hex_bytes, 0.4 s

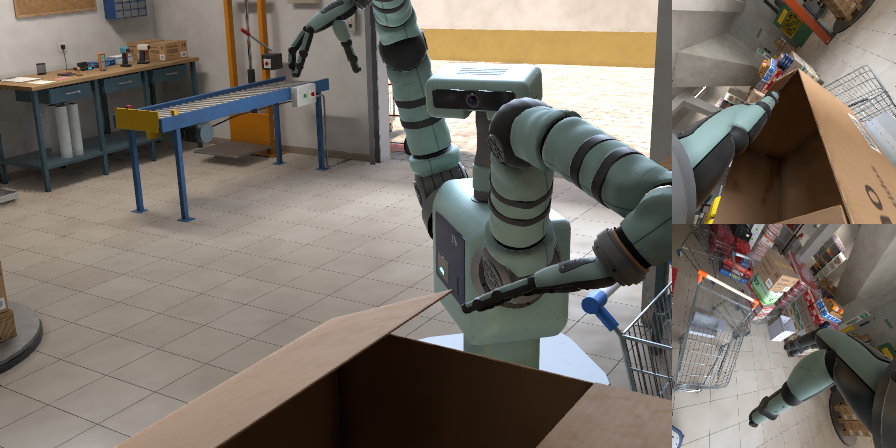R -25 198 1498, 0 100 0, -99 0 -16, 81, tips 13 -10 103, 18 89 104, 3 90 105. L 210 435 926, -25 97 -6, 91 21 -35, 24, tips 46 -87 62, 23 -118 85, 3 -129 85. Camera 1904, -1 30 96, 100 5 0

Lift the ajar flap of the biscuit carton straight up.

7F38097FD8008008000008008008008008008008008008007EF7F586B8057ED836B4C800800800800800800800800800
